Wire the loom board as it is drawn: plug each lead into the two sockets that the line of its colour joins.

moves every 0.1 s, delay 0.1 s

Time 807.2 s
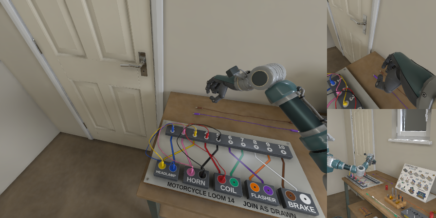C544 R552594363460592503486491599011t518529606i517566608m506543574r490540566l479539560e608580267

R501506509494517509500
R501507508495517509500
R501516510496514508500
R501531514498509505500
R500546513e492516500
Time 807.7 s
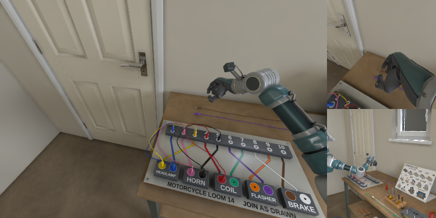C544 R553600369448585507514500599011t518529606i517566608m506543574r490540566l479539560e606583268

R500552508
R500547502
R499537499
R499524499
R499515499
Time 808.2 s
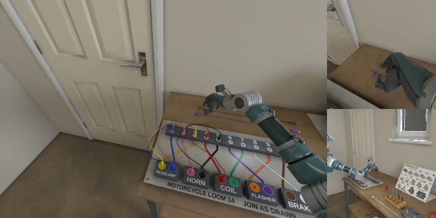C544 R554622372447585508515500599011t518529606i517566608m506543574r490540566l479539560e602592266

R499508499
hold
hold
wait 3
R494506503
R489512506
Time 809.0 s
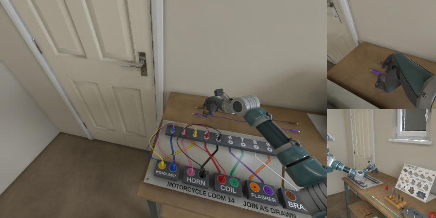C544 R554626372448585508515500599011t518529606i517566608m506543574r490540566l479539560e602594265

R486517507
R488516507
R491514505
R494511502
R497509500
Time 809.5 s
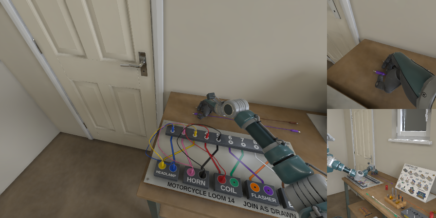C544 R549633375447585508515500599011t518529606i517566608m506543574r490540566l479539560e597597268

R499508500
R499505500
hold
hold
Rt500504500i501495500
hold
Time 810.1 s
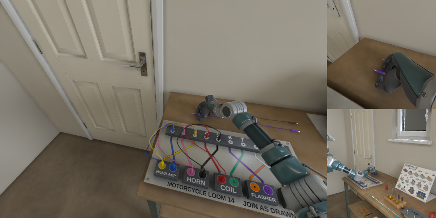C544 R548636376448585508515500599011t518528606i517566608m506543574r490540566l479539560e596598269

Ri501495500
Rt499502500i500495500
Rt499502500i500495500
Ri500495500
Rt499503500i500495500
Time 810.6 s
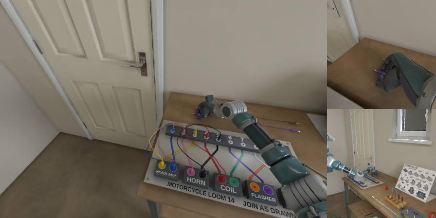C544 R548636376448585508515500599003t518533606i518559608m506543574r490540566l479539560e596598269

Rt500503500i501495500
Rt500504501i501495500
Rt500502499i501497498
Rt500507497i501493496m500500497r500500497l500500498
Rt501511494i502490493l501500497
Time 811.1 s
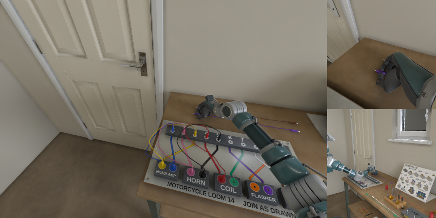C544 R548636376448585508515500599000t518535607i519555609m506543574r490540566l479539560e596598269

Rt501512494i502489493m500500497r500500497
Rm500500497r500500497l501501497
R499499498m500500497r500500497
R499496498m500500497r500500497l500500498
R499490499m500500497r500500497l500500498
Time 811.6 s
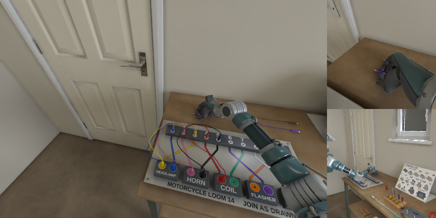C544 R548636376448585508515500599000t518535606i519555608m506544570r490540561l479540556e596598269

R498484499t501508496i502492495m500500497l500500498
R499482499t500505498i501494497m500500497r500501497l500501498
R499482499m500500497l500501498
R499486499
Rm500501498r499501499l500501499
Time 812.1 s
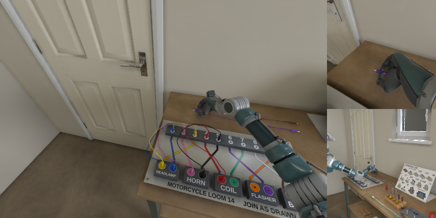C544 R548629376448585508515500599000t518535606i519555608m506544565r490541557l479540552e597596269

hold
hold
R498490499500497498500r500501499l500501499e502491505
R497479500500493495500
R497466500500490491500t501506497r500501499
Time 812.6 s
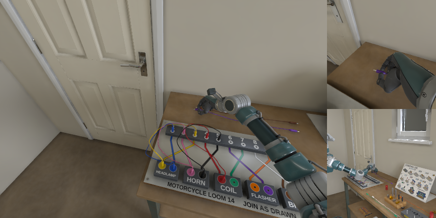C544 R548627375448585507514500599000t518535606i519555608m506545563r490542556l478542551e597594270

R495459499499487489500t501505497
R495453499500485487500
R495452500500485487500
R496452499501485487500i501495497
R497451498502485487500
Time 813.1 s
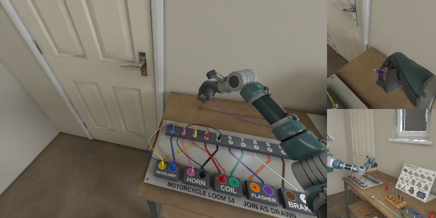C544 R548607376465594497492500600000t518535606i519554608m506545563r490543556l478542551e597580278

R500452497503485487500
R501452496503485487500
R503453494504485487500e497467509
R506453493505485487500e499468505
R509454492505485488500e500470502
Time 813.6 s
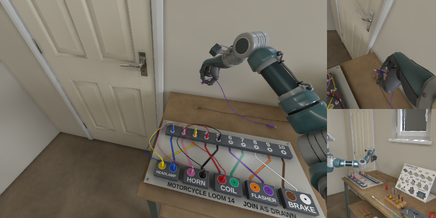C544 R549582374488599495465500594000t518535606i519554608m506545563r490543556l478542551e595564284

R509454491506484489500
R510455491507485489500
R510454491507485489500
R510454491508485489500
R510455491508485489500
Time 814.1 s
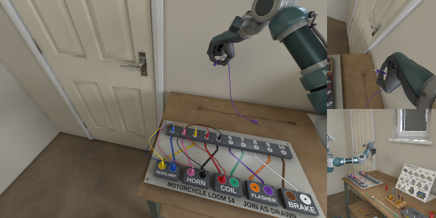C544 R556559371508600506441500581000t518535606i519554608m506545563r490543556l478542551e595550285

R511455490509485490500
R511455490509485491500
R511455490510485491500
R511455490510485492500
R510457491511485492500e501479493
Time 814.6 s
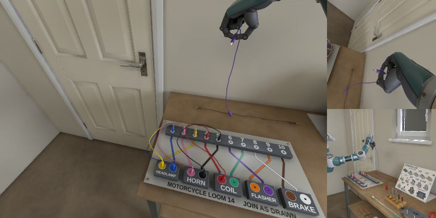C544 R562536368520595525422500562000t518535606i519554608m506545563r490543556l478542551e595539283

R507460493511485493500
R501470498511485494500
R492481504511484495500
R485494510511484495500
R482501512511484496500
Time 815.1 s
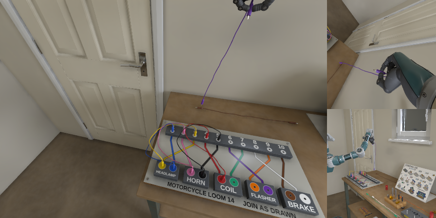C544 R565518367520585548408500538000t518535606i519554608m506545563r490543556l478542551e594531282

R484508510511485497500
R492514505510487498500
R509526494507492499500
R525534483
R538531474e535530473
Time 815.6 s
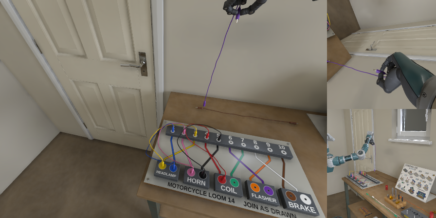C544 R561523371510575566401500515000t518535606i519554608m506545563r490543556l478542551e597540282

R542522470i501494497e533521469
R544515469t501507497i502493496
R544513469t501506498i501494497
R545515469500499499500
R545518469500498499500i500495497
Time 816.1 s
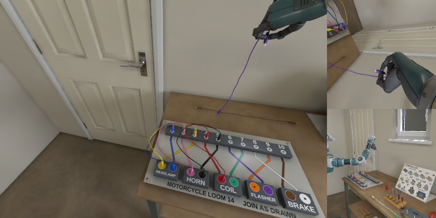C544 R582535357510574567401500515000t518535606i520554608m506545563r490543556l478542551e613552267

R544523470502496499500
R542527471503494500500
R540532473504492500500i501494496e516518461
R538534474504492499500i501495497
R537536474504492499500
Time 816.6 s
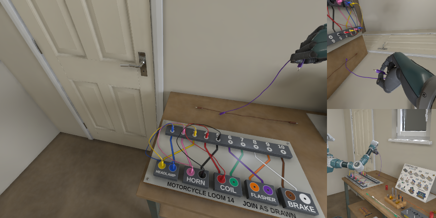C544 R604548342504571570400500506000t518535606i519554608m506545563r490543556l478542551e622561248

R536537475504492499500
R532542478505492500500
R527547482505492500500
R520552486504492500500
R511554490504491500500
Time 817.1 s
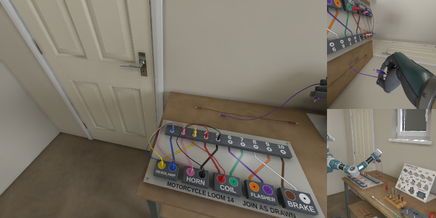C544 R622568331494565576400500492000t518535606i519554608m506545563r490543556l478542551e626570231

R493551493505490500500e498515486
R475544496506490500500e498514486
R458530497505491501500e498512488
R447518499505491501500e497513492
R442510500504492501500i501494496e497511496
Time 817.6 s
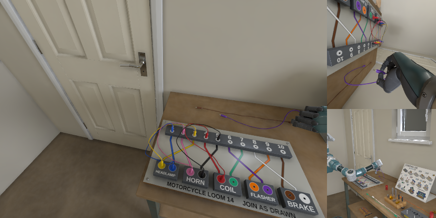C544 R615592328480557579403500476000t518535606i519554608m506545563r490543556l478542551e625577223

R442510501504492501500t500505498i501495497e496513500
R443509501504492502500t501506497i502493496e495514503
R443510501504491502500t501508496e494516506
R445513501504491502500t501505498i501495497e493517508
R450517501504492502500
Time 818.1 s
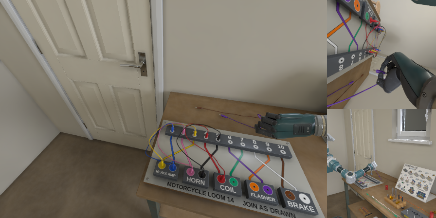C544 R586597329467551580407500462000t518535606i520555608m506545563r490543556l478542551e623584223

R467524500
R485529499
R496524499501500500500
R499515499
R499509500
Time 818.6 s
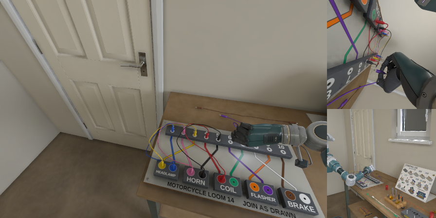C544 R572609329461547579410500456000t518535606i519554608m506545563r490543556l478542551e620592224

R499507500
hold
R499501499
hold
hold
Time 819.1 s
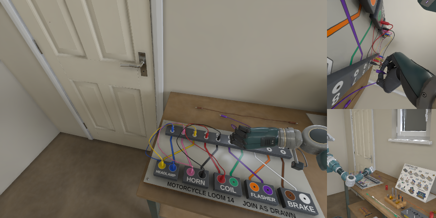C544 R572612329461547579410500456000t518535606i519554608m506545563r490543556l478542551e619593224

hold
hold
hold
hold
hold
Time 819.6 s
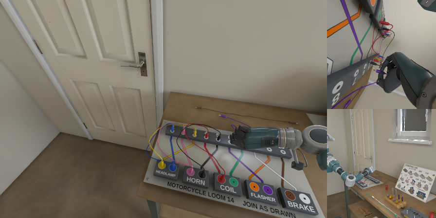C544 R572612329461547579410500456000t518535606i519554608m506545563r490543556l478542551e619593224

hold
hold
hold
hold
hold
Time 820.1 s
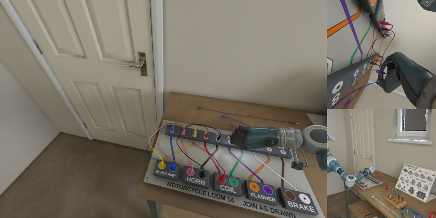C544 R572612329461547579410500456000t518535606i519554608m506545563r490543556l478542551e619593224

hold
hold
hold
hold
hold
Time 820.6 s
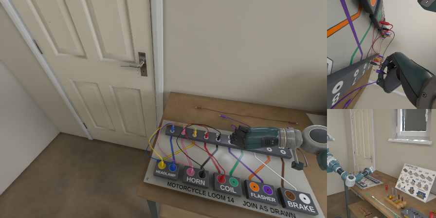C544 R572612329461547579410500456000t518535606i519554608m506545563r490543556l478542551e619593224

hold
hold
hold
hold
hold
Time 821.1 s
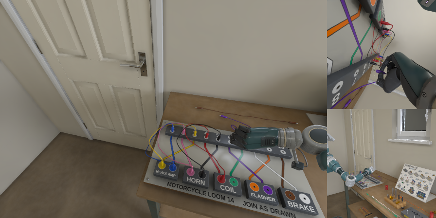C544 R572612329461547579410500456000t518535606i519554608m506545563r490543556l478542551e619593224

hold
hold
hold
hold
hold
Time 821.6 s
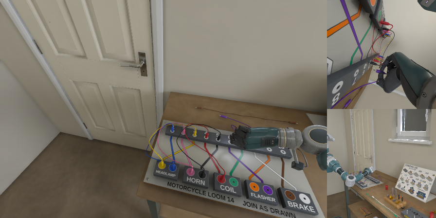C544 R572612329461547579410500456000t518535606i519554608m506545563r490543556l478542551e619593224

hold
hold
hold
hold
hold
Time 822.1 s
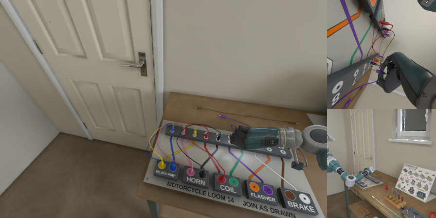C544 R572612329461547579410500456000t518535606i519554608m506545563r490543556l478542551e619593224

R499501499
R498507499498500502500
R498514500497500503500
R498516500497500503500
R499513500498500502500
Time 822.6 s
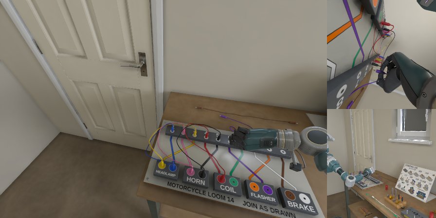C544 R572615329460548578410497456000t518535606i519554608m506545563r490543556l478542551e618594224

R499508499e499502501
R499506499
R499505499
R498505499
R499503500500500500500
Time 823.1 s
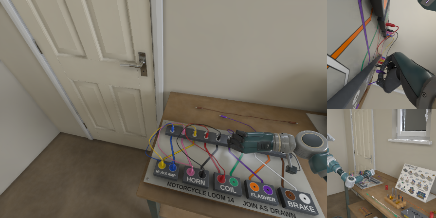C544 R572620329459548577411495456000t518535606i519555608m506545563r490543556l478542551e617596225

R499502500t502507496i501494496
Rt503508496i501492496
Rt502509495i501491495
Rt503510495
Rt502511494i502489493
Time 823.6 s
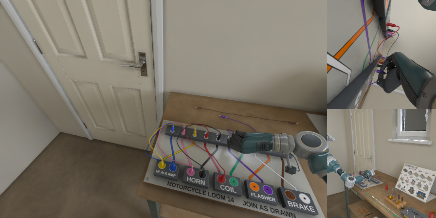C544 R572620329459548577411495456000t518535606i519555608m506545563r490543556l478542551e617597225

Rt503512494
Ri502489493
Ri500488492
hold
hold
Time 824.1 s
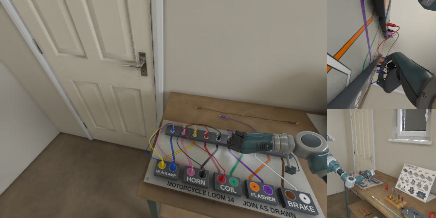C544 R572620329459548577411495456000t518536606i520555608m506545563r490543556l478542551e617597225

hold
hold
hold
hold
hold
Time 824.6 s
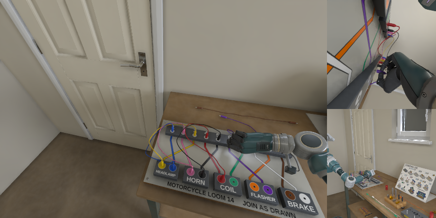C544 R572620329459548577411495456000t518536606i519555608m506545563r490543556l478542551e617597225

hold
Rt503515492i502486491l501499501
Rt505523484i505479483m500500501r500500501
R499502499t505528480i506475478
R499503499t505528479i506475477m500501500
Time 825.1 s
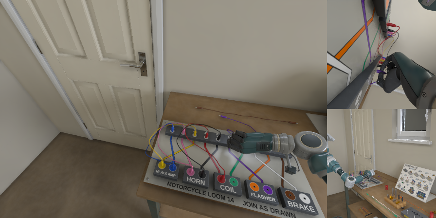C544 R572620329459548577411495456000t518536606i519555608m506545563r490543556l478542551e617596225

Ri507474477r500500499
R498504499l500500499
R498505499
hold
R497504498
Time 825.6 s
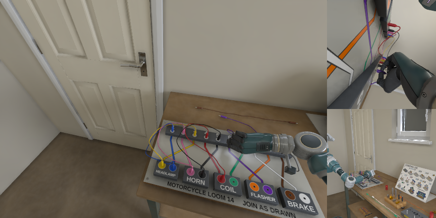C544 R572621329459548578411495456000t518537606i519555609m506545563r490542556l478541551e617597225

hold
hold
hold
R498502499
hold
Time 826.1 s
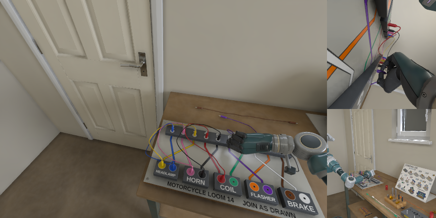C544 R572621329459548578411495456000t517537606i519555609m506545563r490542556l478541551e617597225

hold
R497504499
R498507499500500501500
R499510498499500501500
R499510498498500501500
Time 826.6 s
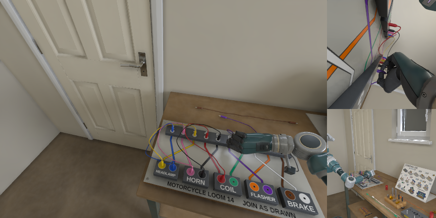C544 R572621329459547578411495456000t517537606i519555609m506545563r490542556l478541551e617597225

R499510498498500501500
R500509498499500501500
R500510498
R499510498
hold
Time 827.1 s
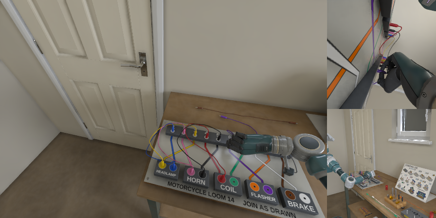C544 R573623330458547578411493456000t516538606i518556609m506545563r490542556l478541551e616598225

hold
R498504498499499499500
R497500498500499498500
R497499498
R497499498500500499500
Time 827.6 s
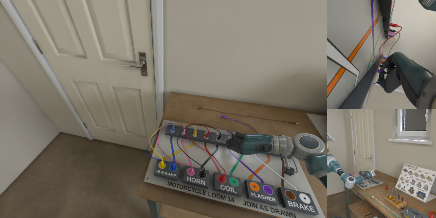C544 R572623329458548577411494455000t516538606i518555609m506545563r490542556l478541551e616598225

hold
hold
R498499498
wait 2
Rt502515491i503484490
Rt499500500i500499500
Rt500499500i500501500
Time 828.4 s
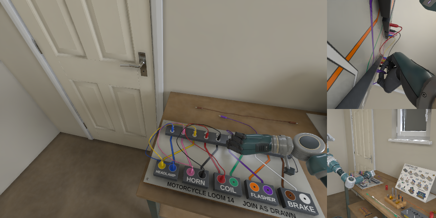C544 R572622329459548577411495455000t517537606i519555609m506545563r490542556l478541551e616598224

Rt500499500i499502500
Rt500498499i499503499
Rt500498499i499503499
Rt500492501i499509499m500498503r500500503l500499503
Rt501491501m500498507r500499503
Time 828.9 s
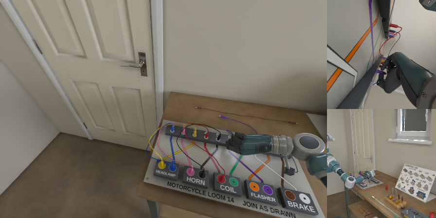C544 R572622329458548577411494455003t517534606i518559608m506545563r490542556l478541551e616598224

Rt501495500m500498507r500498507l501498506
Rt501500500m500500506r500500504l501499503
Rm500500505r500499503
Rt500501500r500500502l500500502
R501496495e504494496
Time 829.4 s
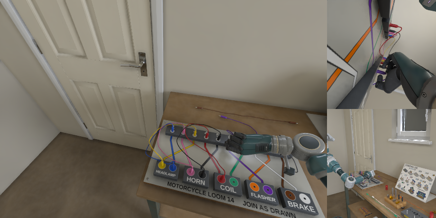C544 R572622329458548577411494455011t518528607i517566608m506543573r490541562l479539556e616598225

R505491488i500499500r500500502
R507484483499501500500r500500502l500500502
R505479484496503499500
R500475491492506499500r500500502l501500501
R495472498487508499500l501500501
